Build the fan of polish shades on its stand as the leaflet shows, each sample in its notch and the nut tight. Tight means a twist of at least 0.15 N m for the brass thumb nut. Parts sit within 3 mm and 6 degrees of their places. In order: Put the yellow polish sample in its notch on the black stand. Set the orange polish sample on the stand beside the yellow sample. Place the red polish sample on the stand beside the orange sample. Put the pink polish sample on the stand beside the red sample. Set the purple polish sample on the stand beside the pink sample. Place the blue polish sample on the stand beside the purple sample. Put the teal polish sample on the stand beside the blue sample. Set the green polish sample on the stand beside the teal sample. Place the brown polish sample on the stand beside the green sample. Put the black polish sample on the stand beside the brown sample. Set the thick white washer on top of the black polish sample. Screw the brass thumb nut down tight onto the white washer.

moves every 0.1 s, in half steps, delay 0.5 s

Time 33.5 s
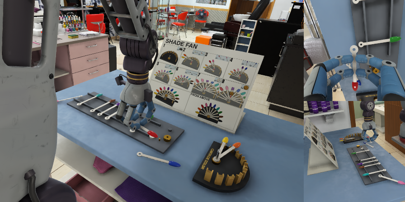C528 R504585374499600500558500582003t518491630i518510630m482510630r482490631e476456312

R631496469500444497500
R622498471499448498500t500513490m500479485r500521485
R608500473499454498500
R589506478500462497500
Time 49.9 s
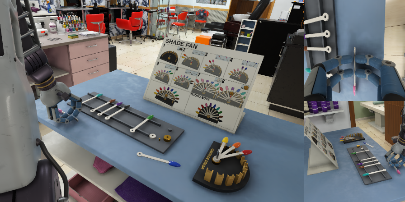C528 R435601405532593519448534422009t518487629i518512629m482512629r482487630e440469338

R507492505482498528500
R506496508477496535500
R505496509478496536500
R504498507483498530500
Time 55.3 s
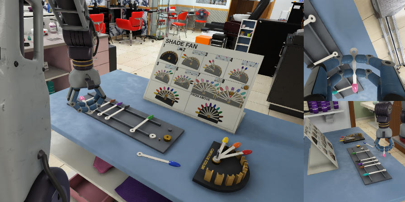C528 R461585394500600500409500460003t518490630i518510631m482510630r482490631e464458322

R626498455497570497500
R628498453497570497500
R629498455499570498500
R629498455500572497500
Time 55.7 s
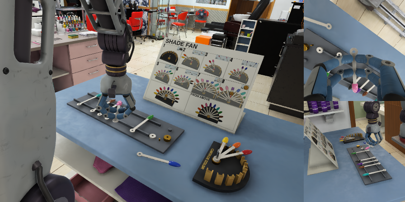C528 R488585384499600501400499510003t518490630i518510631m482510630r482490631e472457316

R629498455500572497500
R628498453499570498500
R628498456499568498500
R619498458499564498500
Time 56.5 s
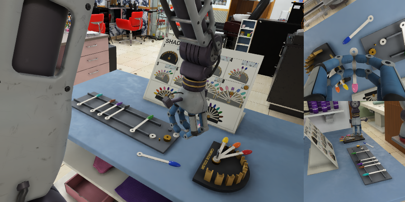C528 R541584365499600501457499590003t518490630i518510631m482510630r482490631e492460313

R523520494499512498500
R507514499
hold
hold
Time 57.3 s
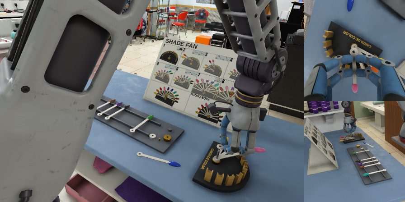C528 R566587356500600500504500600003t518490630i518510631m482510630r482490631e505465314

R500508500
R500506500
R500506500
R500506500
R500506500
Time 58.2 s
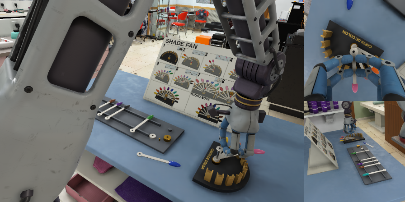C528 R566589356500600500503500600003t518490630i518510631m482510630r482490631e506465315

R500510500
R500510500
R500510500
R500512500
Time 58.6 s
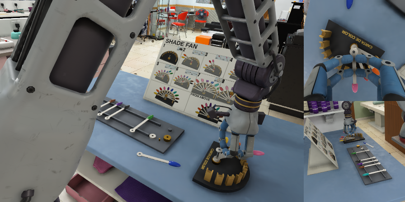C528 R566590356500600500503500600003t518490630i518510631m482510630r482490631e507466315

R500510500502500499500
R500510500
R500510500
R500512500
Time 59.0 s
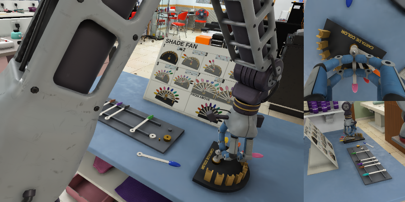C528 R566593356500600500503500600003t518490630i518510631m482510630r482490631e508467316

R500510500
R500508500
hold
R500502500
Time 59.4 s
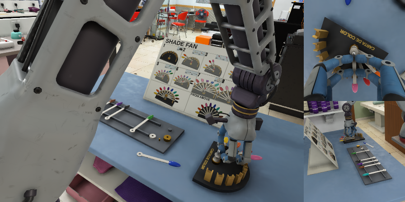C528 R566595356500600500503500600003t518490630i518510631m482510630r482490631e509467316

hold
hold
hold
Rt500507496i500488493m500489494r500512493
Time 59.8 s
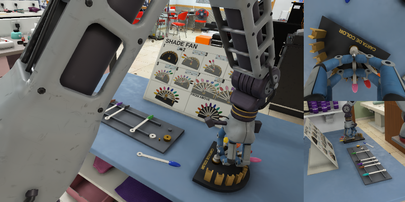C528 R566597356500600500503500600003t518490630i518510631m482510630r482490631e510468317

Rt500499500i500499500m500499500r500501500
Ri500501500m500501500r500499500
Rt500499500
Rt500498500i500502500m500502500r500498500
Rt500496500i500504500m500504500r500496500
Ri500504500m500504500
hold
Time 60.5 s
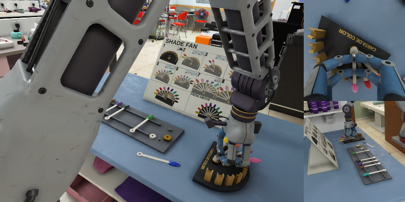C528 R566597356500600500503500600003t518490631i518509631m482510631r482490631e510468317

hold
hold
R500498500
R500492500
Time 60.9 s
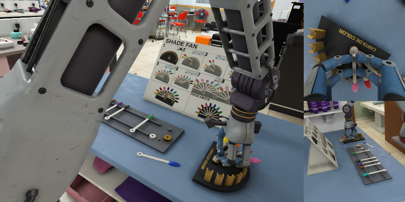C528 R566597356500600500503500600009t518487631i518512631m482512631r482487631e510468317

R500484500
R500476500
R500470500
R500462500
R495458504500498500500
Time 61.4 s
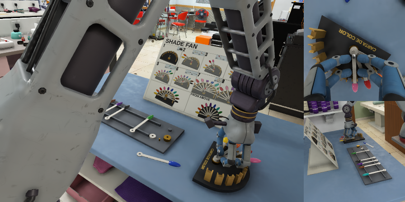C528 R566597356500600500503500600012t518486630i518514631m482514631r482486631e510468317

R482456510500494500500
R460466523500488500500
R432482541498480501500
R411496556498474501500
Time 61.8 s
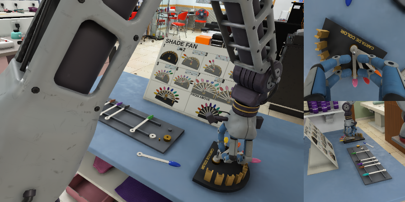C528 R566591356500600500503500600012t518486630i518514631m482514631r482486631e506465315

R396504563500470500500
R389506567500468500500
R386508569501468502500
R386506569501466502500
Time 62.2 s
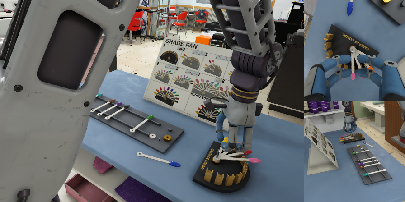C528 R560584359501600500497500600012t518486630i518514631m482514631r482486631e499462314

R387506568501466502500
R386506569501466502500
R386506569501468502500
R386506569501468502500
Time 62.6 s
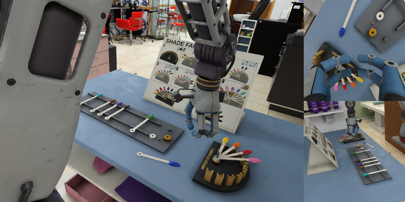C528 R539584372501600500476501597013t518486630i518514631m482514631r482486631e490460318

R387506568500466503500
R386506569500466503500
R386506569501468502500
R392506567501470502500
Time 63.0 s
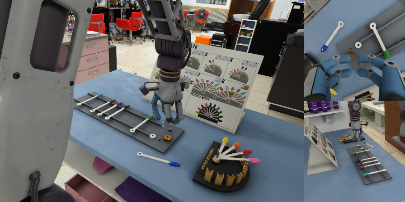C528 R515585387501600500453500588013t518486630i518514631m482514631r482486631e481460323

R402508561501470502500
R416510552501474502500
R431512542501480502500
R452518530500486500500
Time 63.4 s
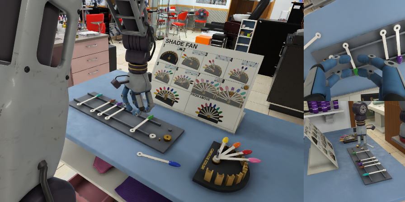C528 R491587401500600500433500574013t518486630i518514631m482514631r482486631e473463332

R474522516
R489520506501498502500
hold
R500502500
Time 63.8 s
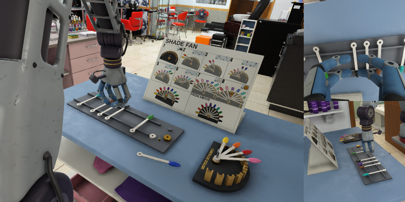C528 R471588413500600500420500560013t518486630i518514631m482514631r482486631e466467340

hold
hold
R499510498
R500520497
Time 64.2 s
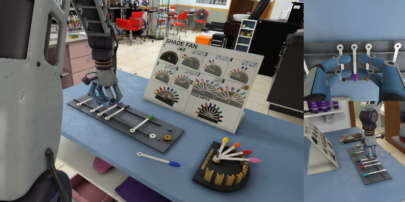C528 R466592416500600500417500556013t518486630i518514631m482514631r482486631e464469343

R500526497
R500526497
R500524500
R498518501
R500514500
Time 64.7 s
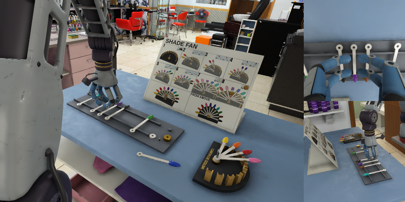C528 R466594416500600501417500556013t518486630i518514631m482514631r482486631e464469344

R500510500
hold
hold
Rt500502501i500499501m500498500r500502500
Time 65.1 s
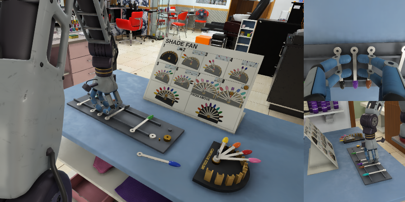C528 R466599416500600501417500556013t518486630i518514631m482514631r482486631e464471346

Rt500505501i500495501m500495500r500505500
Ri500495500
Rt500504500i500495500m500495500r500505500
Rt500501500m500495500r500505500
Rt500501499i500496498m500496498r500504498
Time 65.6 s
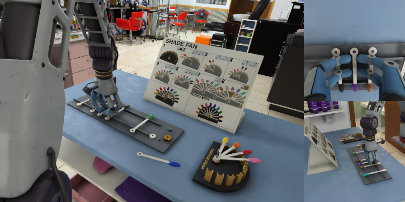C528 R466600416500600501417500556012t518486630i518514630m482514631r482486631e464472347

Rt500502497i500494496m500495496r500506496
Rt500502498
Rm500494496
Rt500503498i500494497r500507496
Rt500504498m500493496
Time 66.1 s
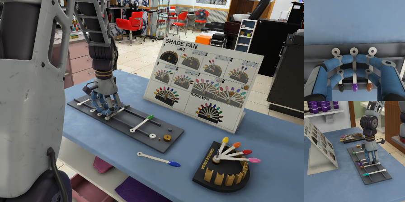C528 R466600416500600501417500556004t518490631i518510631m482510631r482490632e464472347

Ri500492496m500492496r500508495
R500498500t500505497i500492495m500491495r500509494
R500492500
R500484500t500506496i500490494m500490494r500511493
R500476500i500489494m500489493r500512493
R502460499
R509444495499502498500t500507496i500488493m500487493r500513492
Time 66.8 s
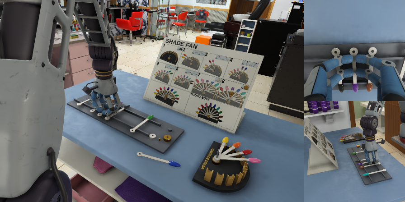C528 R466600416500600500417500556003t518490630i518510630m482510630r482490631e464472347

R538442476500514500500t500508495i500487492m500486492r500514491
R568456457498528501500
R595474439498538501500t500509494i500485490m500485490r500516489
R607490432499542498500
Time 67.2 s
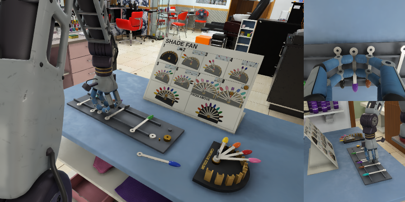C528 R466595416500600501417500556003t518490630i518509630m482510630r482490631e464470344

R616496427499544498500t500510494i500484490m500483489r500517489
R616498427500546500500i500483489r500518488
R618498426500546500500t500511493i500482488m500482488r500519487
R616498427499546498500
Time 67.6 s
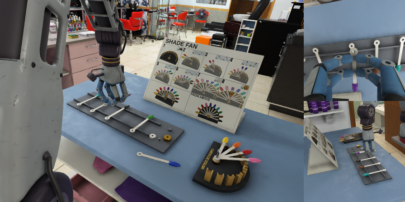C528 R478586408500600500428500569003t518490630i518510630m482510631r482490631e469464334

R617498428499546498500t500512492i500481487m500481487r500520486
R616498427499546498500i500480486m500480486r500521485
R618496426499546498500
R616496427499546498500t500513491i500479485m500479485r500522484
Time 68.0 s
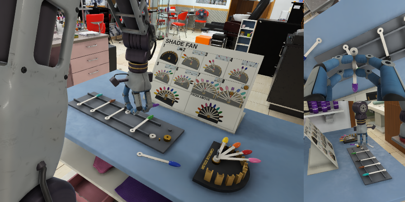C528 R503585392499600501454499589003t518490630i518510631m482510631r482490631e478460324

R617496428499546498500
R616498430499546498500
R610498432499542498500
R599500438499538498500
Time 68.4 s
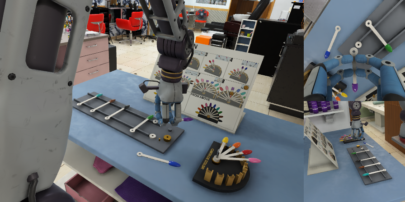C528 R527584377499600501486499599003t518490630i518510631m482510631r482490631e486459318

R583504449497532497500
R566510461499526498500
R542514475499516498500
R521520488499508498500
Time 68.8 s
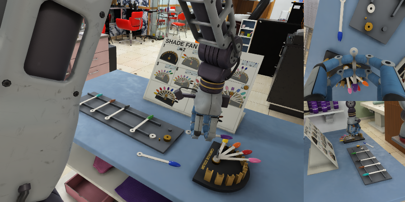C528 R551584362499600501519499598003t518490630i518510631m482510631r482490631e496461313

R506514498
R502506499
hold
hold
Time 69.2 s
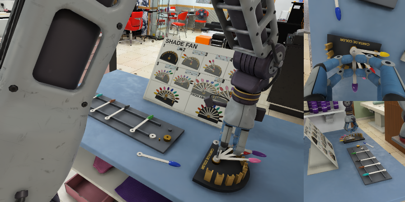C528 R565585353499600500537500593003t518490630i518510631m482510631r482490631e504463312

R498502501
R498506501
R500508500500498500500
R500508500
R500506500
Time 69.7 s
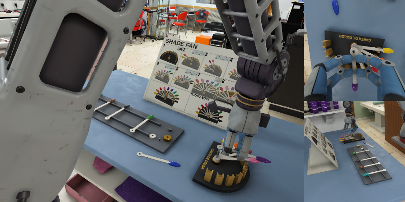C528 R566587353500600500538500593003t518490630i518510631m482510631r482490631e505464312

R500506500
R500506500
R500506500
R500506500
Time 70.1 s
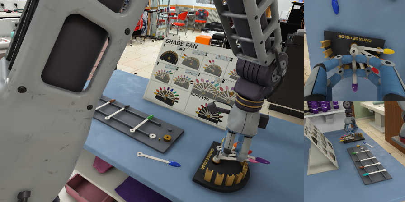C528 R566589353500600500537500593003t518490630i518510631m482510631r482490631e505464313

R500508500
R500510500
R500510500
R500510500
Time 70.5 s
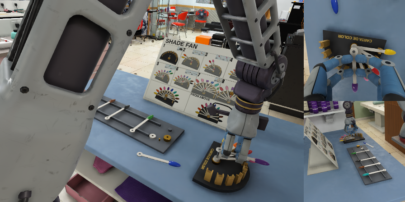C528 R566590353500600500537500593003t518490630i518510631m482510631r482490631e506465313

R500510500
R500510500
R500510500
R500510500
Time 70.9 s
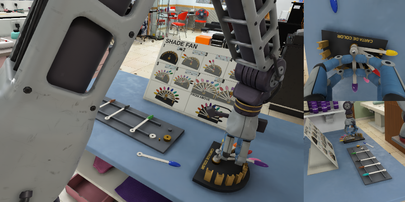C528 R566592353500600500537500593003t518490630i518510631m482510631r482490631e507465314

R500508500
R500508500
R500510500
R501508502
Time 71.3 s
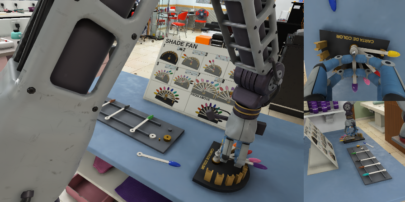C528 R566594353500600500537500593003t518490630i518510631m482510631r482490631e508466315

R500506500
hold
R500502500
hold
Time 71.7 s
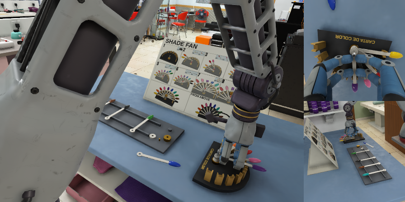C528 R566596353500600500537500593003t518490630i518510631m482510631r482490631e509467315

hold
hold
Rt500507496i500488493m500488493r500512493
Rt500500499i500499500m500499500r500501500
